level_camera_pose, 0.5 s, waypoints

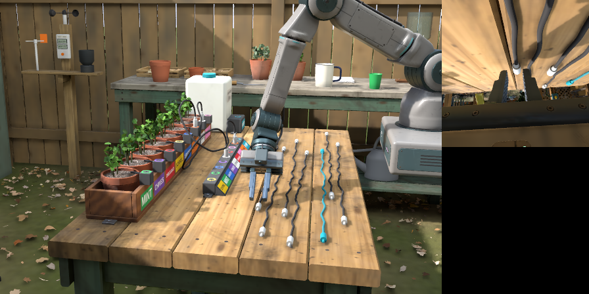R 99 456 1270, -13 71 -69, 99 1 -17, 23. Base. Camera 487, 0 25 97, 100 -1 0
R525614568487571431599501483023 B500500500

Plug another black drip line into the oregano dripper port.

R524617565487571431598501483023
